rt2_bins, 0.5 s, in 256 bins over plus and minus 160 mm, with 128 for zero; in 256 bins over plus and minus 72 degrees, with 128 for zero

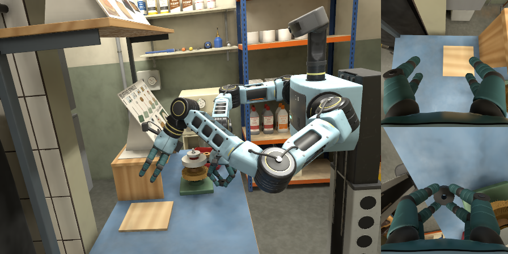R 409 70 81, 0 0 -100, 96 -29 0, 15, tips 20 -16 128, 19 15 129, -19 10 128, -19 -14 129. L 634 235 232, 57 0 -82, 0 -100 0, 90, tips 19 53 131, 19 -53 131, -19 -53 131, -19 53 132. Base. Camera 426 1066 611, 8 -95 -29, -99 -6 -9

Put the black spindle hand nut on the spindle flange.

0 146 108 217 128 128 149 254 128 128 128 128 128 128 128 128 128 128 128 128 128 128 128 128 128 128 49 128 128 128 128 128 128 128 128 128 128 128 128 128 128 128
